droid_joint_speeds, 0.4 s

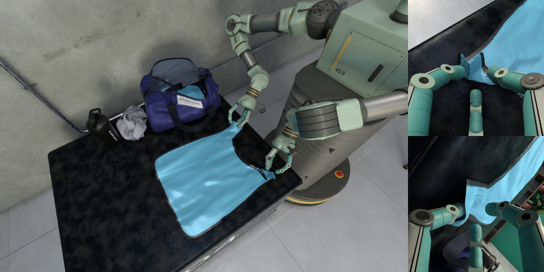R joints 59 67 -121 135 -8 -68 119, 383 -249 40, 75 25 -62, 59 19 79, 31, tips 0 -24 147, 20 12 147, -20 11 147. L joints 88 -20 -144 115 -164 113 106, 396 28 34, 68 30 -67, 73 -26 63, 35, tips 0 26 147, 22 -13 147, -22 -13 147. Torso joints 212. Camera 766 204 834, -22 -50 -83, -85 52 -9

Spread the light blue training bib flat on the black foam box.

[0.17, 0.24, -0.11, 0.18, 0.19, 0.31, -0.33, 0.79, 0.000, 0.003, 0.000, 0.000, 0.000, 0.000, 0.003, 0.000, -0.001, 0.04, 0.13, 0.23, 0.28, 0.06, -0.03, 0.06, 0.75, 0.000, 0.000, 0.000, 0.000, 0.000, 0.000, 0.000, 0.000, 0.000, 0.000]
